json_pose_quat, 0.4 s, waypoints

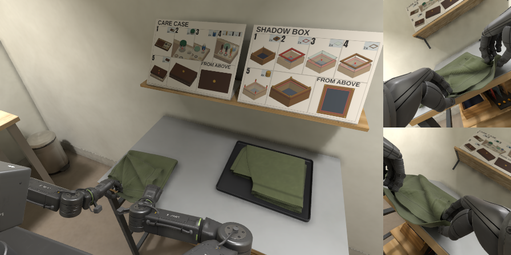R 466 -29 35, 36 22 -91, 92 7 38, 15, tips 13 25 104, 18 53 105, 3 53 105, -11 53 102, -23 54 92. L 448 108 32, 36 -24 -90, -93 0 -37, 10, tips 12 -27 104, 18 -49 104, 3 -50 105, -10 -50 102, -23 -51 92. Base. Camera 17 -374 782, 75 26 -60, 30 -95 -3
{"right": {"position": [0.466, -0.029, 0.035], "rotation": [0.062, 0.651, 0.729, 0.203], "gripper": 0.015, "thumb": [0.013, 0.025, 0.104], "index": [0.018, 0.053, 0.105], "middle": [0.003, 0.053, 0.105], "ring": [-0.011, 0.053, 0.102], "little": [-0.023, 0.054, 0.092]}, "left": {"position": [0.448, 0.108, 0.032], "rotation": [0.048, -0.675, 0.704, -0.217], "gripper": 0.010, "thumb": [0.012, -0.027, 0.104], "index": [0.018, -0.049, 0.104], "middle": [0.003, -0.050, 0.105], "ring": [-0.010, -0.050, 0.102], "little": [-0.023, -0.051, 0.092]}, "base": [0.000, 0.000, 0.000]}

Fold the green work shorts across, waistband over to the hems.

{"right": {"position": [0.460, -0.030, 0.036], "rotation": [0.054, 0.649, 0.734, 0.193], "gripper": 0.025, "thumb": [0.013, 0.019, 0.104], "index": [0.018, 0.059, 0.105], "middle": [0.003, 0.059, 0.105], "ring": [-0.011, 0.060, 0.102], "little": [-0.023, 0.062, 0.092]}, "left": {"position": [0.442, 0.107, 0.033], "rotation": [0.039, -0.674, 0.708, -0.209], "gripper": 0.023, "thumb": [0.013, -0.020, 0.104], "index": [0.018, -0.058, 0.105], "middle": [0.003, -0.058, 0.105], "ring": [-0.010, -0.059, 0.102], "little": [-0.023, -0.061, 0.092]}}
